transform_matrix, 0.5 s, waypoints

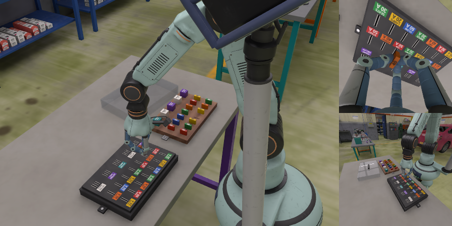R 331 107 108, -1 -1 -100, 0 100 -1, 3, tips 0 -12 145, 5 7 143, -5 7 142. Base. Camera -170 766 904, 40 -68 -62, -86 -51 0
matrix: -1.000 0.001 -0.011 0.331 0.001 1.000 -0.011 0.107 0.011 -0.011 -1.000 0.108; gripper: 0.003; thumb: 0.000 -0.012 0.145; index: 0.005 0.007 0.143; middle: -0.005 0.007 0.142
base: 0.000 0.000 0.000

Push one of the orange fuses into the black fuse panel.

matrix: -1.000 0.001 -0.010 0.347 0.001 1.000 -0.002 0.229 0.010 -0.002 -1.000 0.103; gripper: 0.044; thumb: 0.000 0.023 0.117; index: -0.029 -0.017 0.102; middle: 0.029 -0.017 0.102
